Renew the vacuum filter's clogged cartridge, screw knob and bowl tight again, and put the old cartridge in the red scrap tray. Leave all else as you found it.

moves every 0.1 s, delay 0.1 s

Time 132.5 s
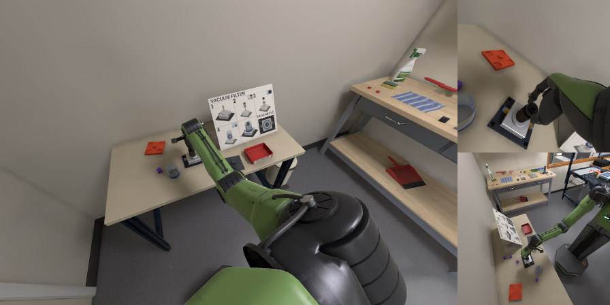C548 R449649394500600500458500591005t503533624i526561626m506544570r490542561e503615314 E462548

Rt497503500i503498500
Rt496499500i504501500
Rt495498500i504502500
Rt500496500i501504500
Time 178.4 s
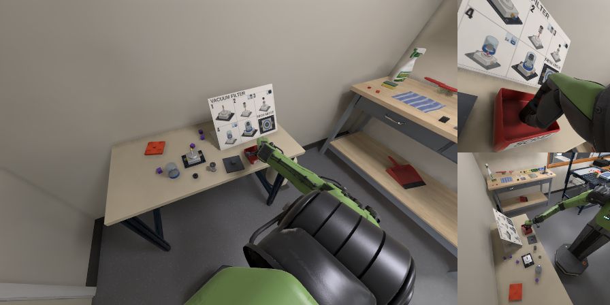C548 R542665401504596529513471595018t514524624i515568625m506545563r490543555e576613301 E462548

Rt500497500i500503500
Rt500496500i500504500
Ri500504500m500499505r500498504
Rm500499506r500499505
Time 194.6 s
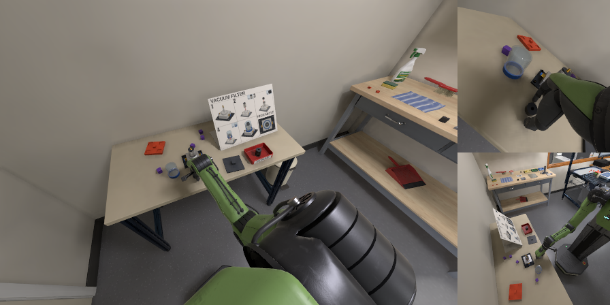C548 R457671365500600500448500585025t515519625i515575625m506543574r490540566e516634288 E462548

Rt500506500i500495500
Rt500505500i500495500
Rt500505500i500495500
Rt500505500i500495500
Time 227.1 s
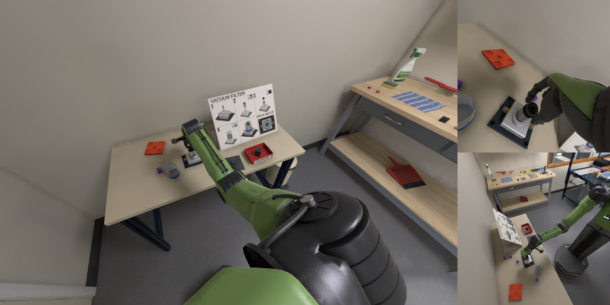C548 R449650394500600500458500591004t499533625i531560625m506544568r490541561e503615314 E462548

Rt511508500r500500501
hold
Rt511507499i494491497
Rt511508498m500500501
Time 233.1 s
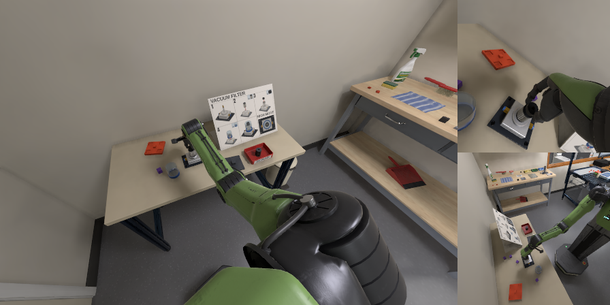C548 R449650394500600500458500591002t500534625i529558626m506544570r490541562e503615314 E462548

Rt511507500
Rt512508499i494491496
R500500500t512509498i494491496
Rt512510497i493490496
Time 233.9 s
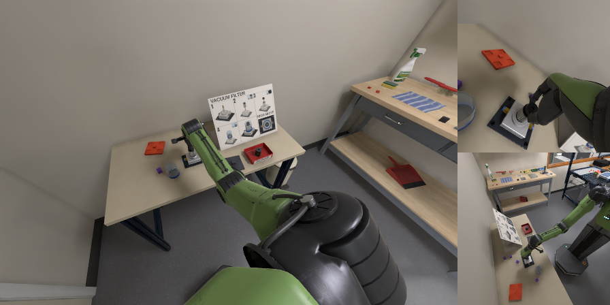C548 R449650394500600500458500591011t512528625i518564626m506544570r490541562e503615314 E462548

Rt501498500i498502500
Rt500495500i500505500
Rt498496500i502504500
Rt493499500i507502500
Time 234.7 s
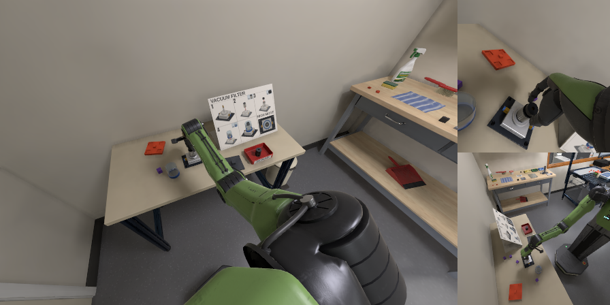C548 R449650394500600500458500591011t500528625i530563626m506544570r490541562e503615314 E462548

Rt507512499i495489497
Rt510512499i493488497
Rt511507500i494491498
hold
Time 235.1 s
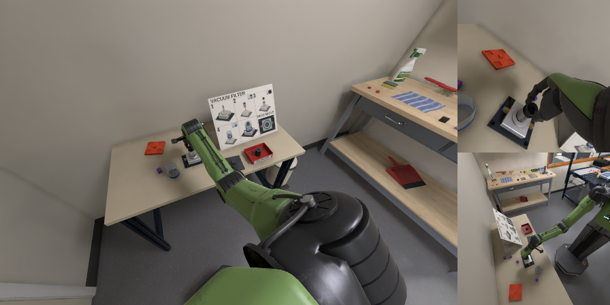C548 R449650394500600500458500591001t501535625i529558626m506544570r490541562e503615314 E462548

Rt511507499i494492496
Rt511508498i494491496
Rt512509497i494491495
Rt512510497i494490496
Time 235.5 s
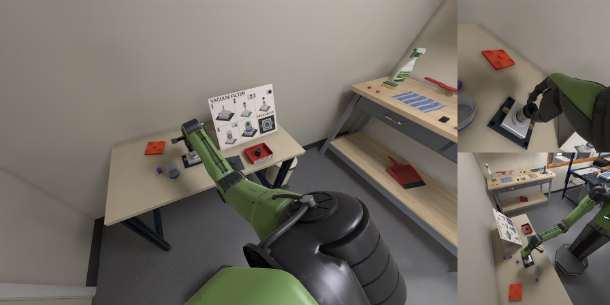C548 R449650394500600500458500591007t505531625i524561626m506544570r490541562e503615314 E462548

Rt512511497i494490496
Rt511512496
Rt509513496i497488496
Rt504499500i498501500
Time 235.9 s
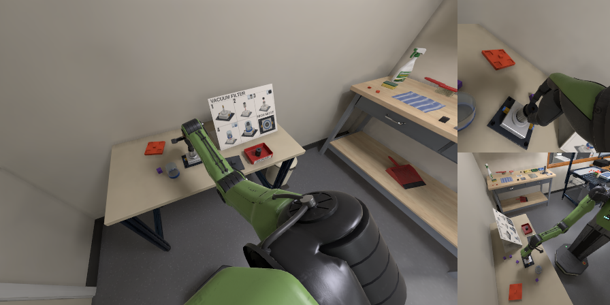C548 R449650394500600500458500591011t512528625i517564626m506544570r490541562e503615314 E462548

Rt502496500i499504500
Rt500496500i500505500
Rt495498500i504503500
Rt489501500i510499500
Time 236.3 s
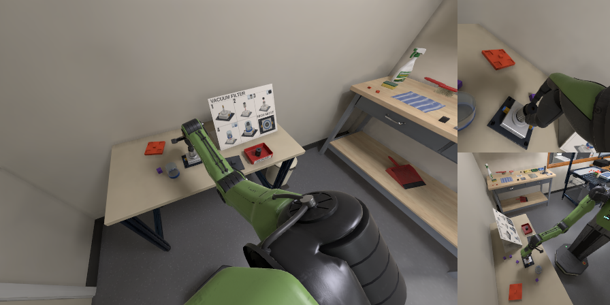C548 R449650394500600500458500591017t514524625i515568626m506544570r490541562e503615314 E462548

Rt486506500i514494500
Rt488508500i512492500
Rt496509499i505492499
Rt504511499i497490498
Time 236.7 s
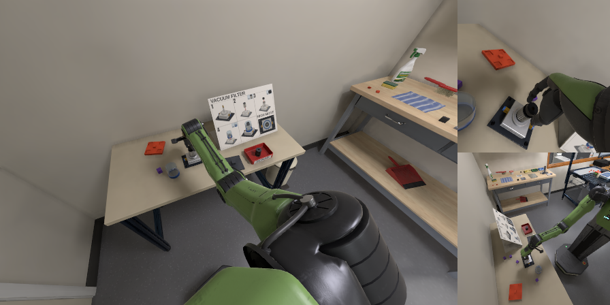C548 R449650394500600500458500591009t499529625i531562626m506544570r490541562e503615314 E462548

Rt510513499i493488497
Rt511508500
hold
Rt511507499i494491497
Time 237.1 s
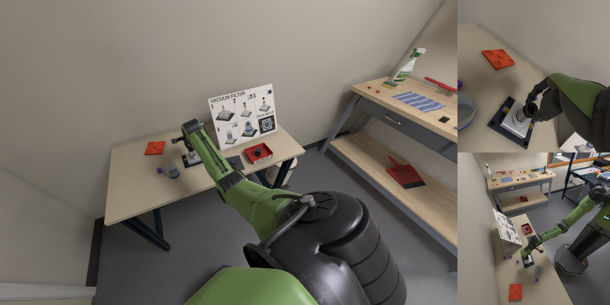C548 R449650394500600500458500591003t502534625i529558626m506544570r490541562e503615314 E462548

Rt511508498i493491496
Rt512508498i493491496
Rt513510497i494491496
Rt513511497i495490496
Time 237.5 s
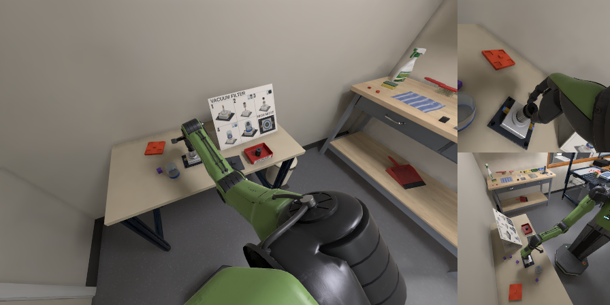C548 R449650394500600500458500591008t505530625i523561626m506544570r490541562e503615314 E462548

Rt512512497i495489496
Rt510513496i496488496
Rt504500500i496500500
Rt503498500i499503500
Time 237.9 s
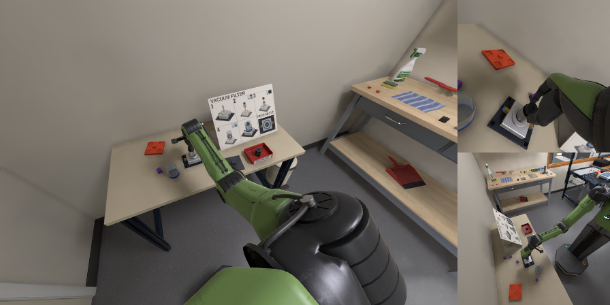C548 R449650394500600500458500591012t512527625i516564626m506544570r490541562e503615314 E462548

Rt502497500i500504500
Rt499498499i502503499
Rt492500500i507500500
Rt487504500i513496500
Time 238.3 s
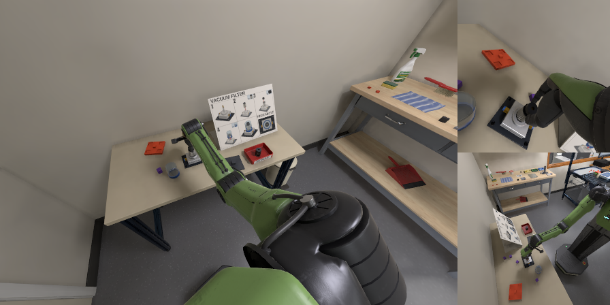C548 R449650394500600500458500591017t513524625i517568626m506544570r490541562e503615314 E462548

Rt486507500i513493500
Rt492508499i508492499
Rt501510500i500491499
Rt508512499i494489497
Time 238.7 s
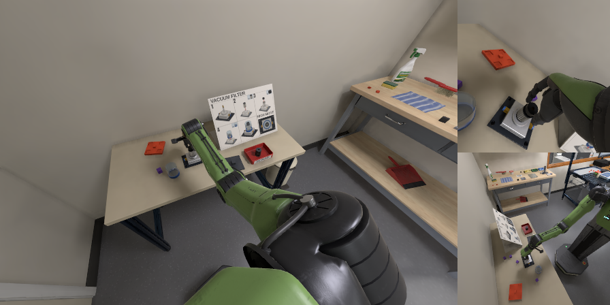C548 R449650394500600500458500591006t498531625i531560625m506544570r490541562e503615314 E462548

Rt510512499i493488497
Rt511508499i494490497
Rt511508499
Rt511508498i494491496
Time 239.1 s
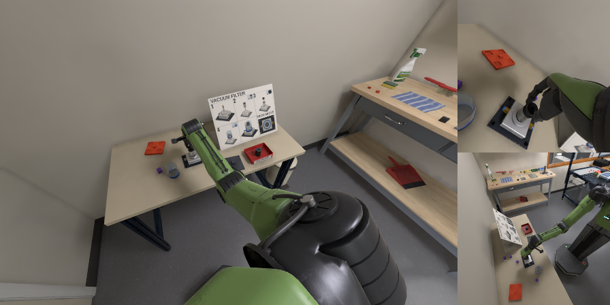C548 R449650394500600500458500591004t502533625i528559626m506544570r490541562e503615314 E462548

Rt512509498i494491496
Rt513509498i493491496
Rt513511497i494490496
Rt513512497i494489496
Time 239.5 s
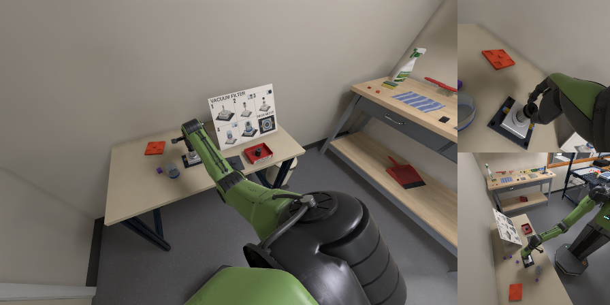C548 R449650394500600500458500591009t506529625i522563626m506544570r490541562e503615314 E462548

Ri496488496
Rt510514496
Rt502499499i498501500
Rt500496499i499504500
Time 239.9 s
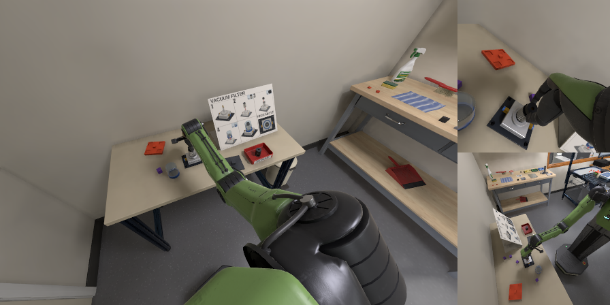C548 R449650394500600500458500591012t515528625i516565626m506544570r490541562e503615314 E462548

Ri501504500
Rt494498500i505502500
Rt488502500i511498500
Rt485506500i513494500
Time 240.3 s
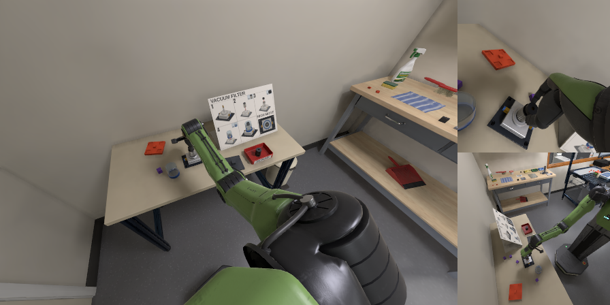C548 R449650394500600500458500591018t511524625i519568626m506544570r490541562e503615314 E462548

Rt489508500i510492499
Rt497509500i503492499
Rt506512500i497489498
Rt511513499i494488497
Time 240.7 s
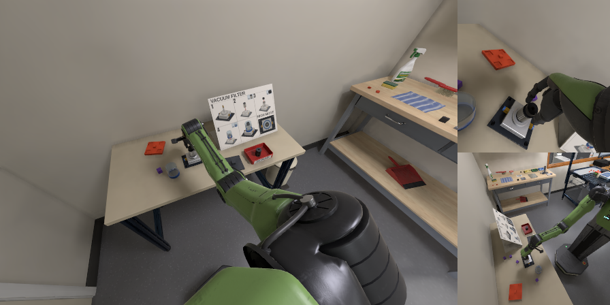C548 R449650394500600500458500591004t499533625i530559625m506544570r490541562e503615314 E462548

Rt511508500
Rt511507499i494491497
Rt512507499i494491497
Rt511508498i493491496
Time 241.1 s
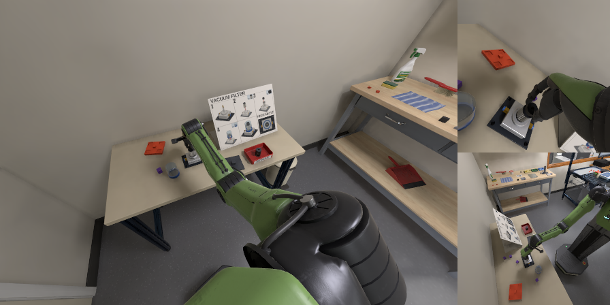C548 R449650394500600500458500591004t503533625i528559626m506544570r490541562e503615314 E462548

Rt512509498i494491496
Rt512510497i494491496
Rt512511497i494490496
Rt511512496i495489496
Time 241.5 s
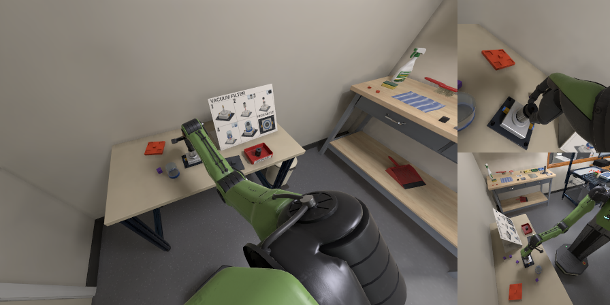C548 R449650394500600500458500591009t508529625i522562626m506544570r490541562e503615314 E462548

Ri497488496
Rt503500500i497501500
Rt502497500i499504500
Rt501496500i500505500
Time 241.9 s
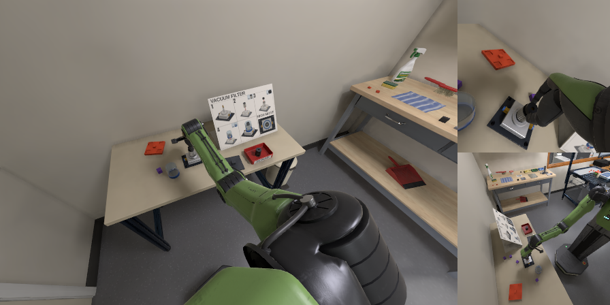C548 R449650394500600500458500591013t514527625i515565626m506544570r490541562e503615314 E462548

Rt497497500i503503500
Rt491500500i509500500
Rt486505500i513495500
Rt487508500i513493500
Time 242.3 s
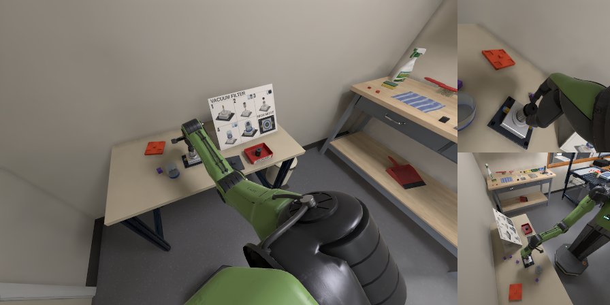C548 R449650394500600500458500591017t508524625i522568626m506544570r490541562e503615314 E462548

Rt493509499i506492499
Rt503510499i499490498
Rt509512499i493488497
Rt510511499i493488497
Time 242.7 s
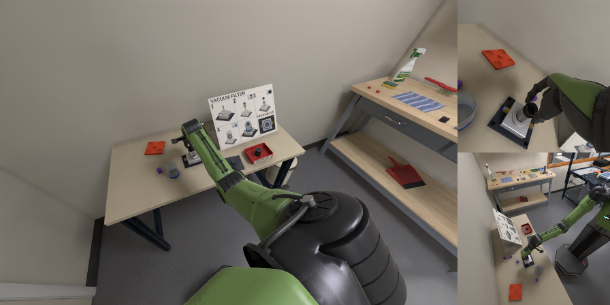C548 R449650394500600500458500591002t500535625i530558625m506544570r490541562e503615314 E462548

Rt511507500i495491498
Ri495492497
Rt512507499i494492496
Rt512508498i493492496
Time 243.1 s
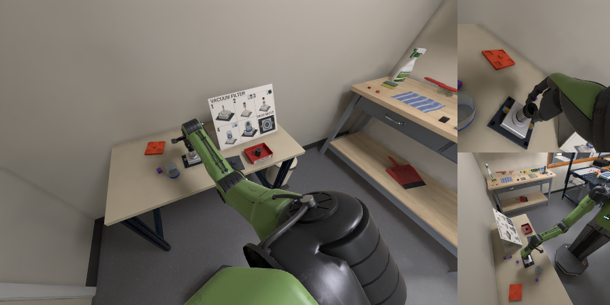C548 R449650394500600500458500591004t502533625i527559626m506544570r490541562e503615314 E462548

Rt512509497i493491496
Rt513510497i494490496
Ri495489496
Rt511513496
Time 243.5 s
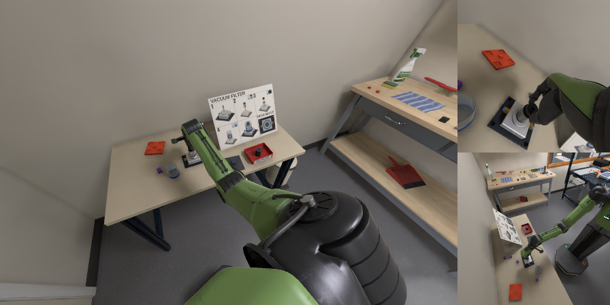C548 R449650394500600500458500591010t509529625i519563626m506544570r490541562e503615314 E462548

hold
Rt503498500i498502500
Rt501496500i499505500
Rt499496500i501504500
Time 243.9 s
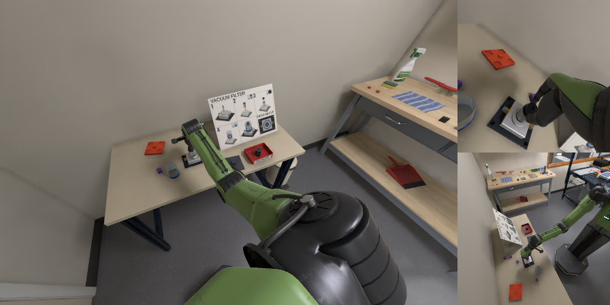C548 R449650394500600500458500591014t514526625i516565626m506544570r490541562e503615314 E462548

Rt493499500i506502500
Rt488503500i512497500
Rt486507500i514494500
Rt490508499i509492499
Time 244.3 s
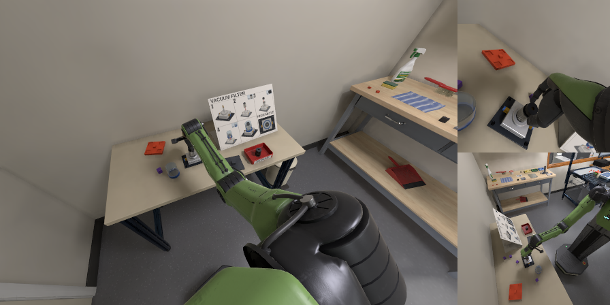C548 R449650394500600500458500591015t505526625i525566626m506544570r490541562e503615314 E462548

Rt499510499i501491499
Rt507512499i495489498
Rt510512499i493488497
Rt511507500i494491497
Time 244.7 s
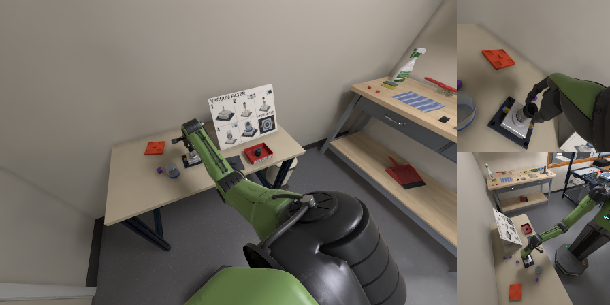C548 R449650394500600500458500591002t501534625i529558626m506544570r490541562e503615314 E462548

hold
Rt511507499i494491497
Rt512508498i494491496
Rt513509498i494491496
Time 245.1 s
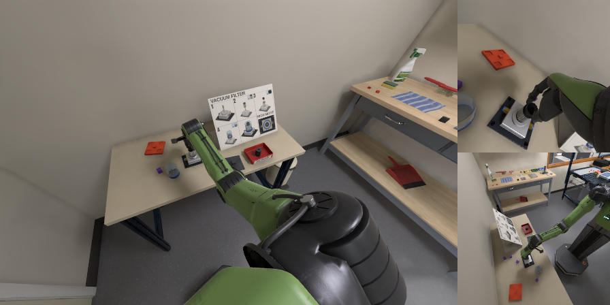C548 R449650394500600500458500591005t503532625i526560626m506544570r490541562e503615314 E462548

Rt513510497i494490496
Rt512511497i494489496
Rt511513496
Rt510514496i498488496
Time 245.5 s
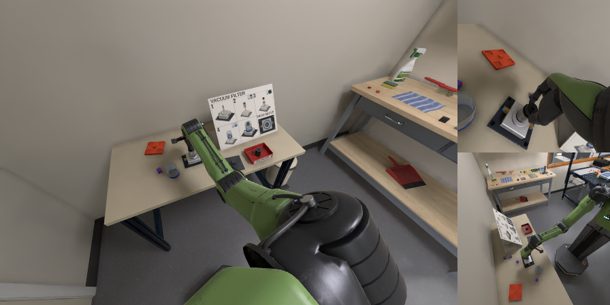C548 R449650394500600500458500591011t510528625i518564626m506544570r490541562e503615314 E462548

Rt504500500i498501500
Rt502497500i498504500
Rt501496500i500504500
Rt496498499i504502499
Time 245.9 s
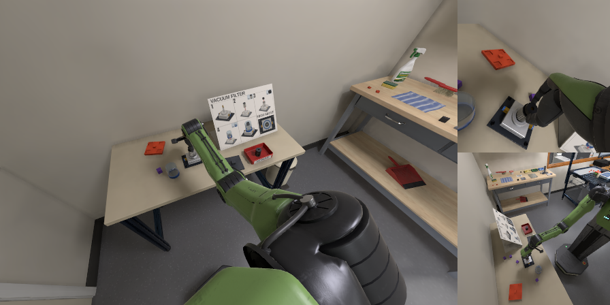C548 R449650394500600500458500591016t514525625i515567626m506544570r490541562e503615314 E462548

Rt490501500i510499500
Rt486506500i514495500
Rt488508500i512493500
Rt495509499i504492499
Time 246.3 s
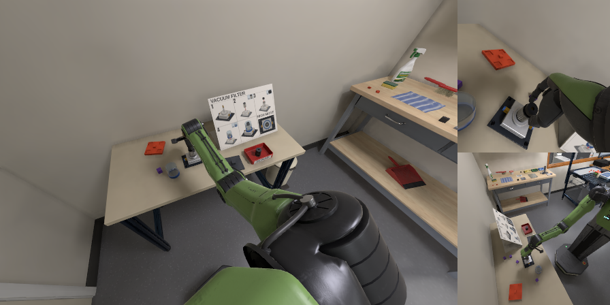C548 R449650394500600500458500591013t502527625i528565626m506544570r490541562e503615314 E462548

Rt504511499i497490498
Rt510513499i493487497
Rt512508500i494490497
hold
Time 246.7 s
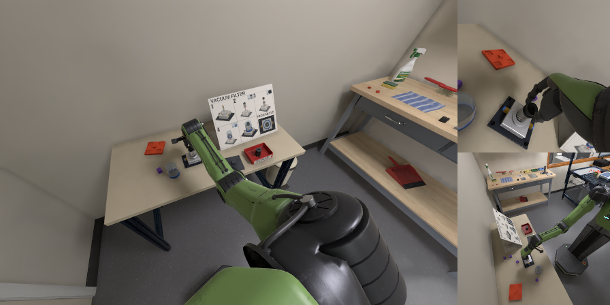C548 R449650394500600500458500591003t501534625i529559626m506544570r490541562e503615314 E462548

Rt511508499i494491497
Rt511508498i494491496
Rt512509498i493491496
Rt513510497i494490496
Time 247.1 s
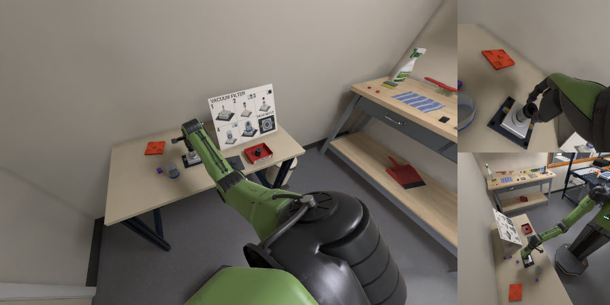C548 R449650394500600500458500591007t504531625i525561626m506544570r490541562e503615314 E462548

Rt513511497i494489496
Rt512513496i495488496
Rt511514496
Rt504500500i497500500
